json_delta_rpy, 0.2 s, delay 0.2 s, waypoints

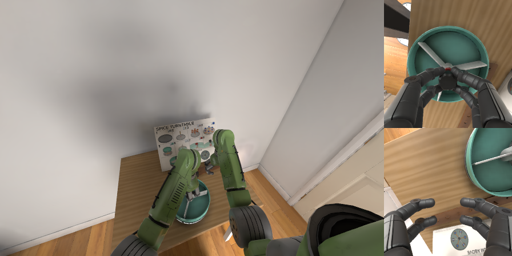R 499 -240 119, 0 0 -100, 17 99 0, 42, tips 19 -29 130, 18 29 131, -18 29 131, -18 -29 131. L 420 -67 113, 0 0 -100, 93 36 0, 10, tips 19 12 145, 18 -13 145, -18 -14 145, -18 14 145. Base. Camera 117 -18 754, 77 -16 -61, -20 -98 0

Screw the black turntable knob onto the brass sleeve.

{"right": {"position": {"x": 0.2, "y": -0.9, "z": -0.5}, "rotation": {"roll": -0.5, "pitch": 0.0, "yaw": 0.0}, "grip": 0.34, "thumb": {"thumb_x": 0.0, "thumb_y": 0.1, "thumb_z": 0.0}, "index": {"index_x": 0.0, "index_y": -0.2, "index_z": 0.3}, "middle": {"middle_x": 0.0, "middle_y": 0.1, "middle_z": -0.1}, "ring": {"ring_x": 0.0, "ring_y": 0.5, "ring_z": -0.1}}, "left": {"position": {"x": 0.6, "y": -0.8, "z": -0.9}, "rotation": {"roll": 0.0, "pitch": 0.0, "yaw": -51.9}, "grip": 0.00, "thumb": {"thumb_x": -1.6, "thumb_y": -9.9, "thumb_z": -4.1}, "index": {"index_x": 2.0, "index_y": 15.0, "index_z": -6.1}, "middle": {"middle_x": 2.0, "middle_y": 14.1, "middle_z": -6.0}, "ring": {"ring_x": 2.0, "ring_y": -15.0, "ring_z": -6.6}}, "base": {"forward": 0.0, "left": -0.1, "turn_left": 0.0}}
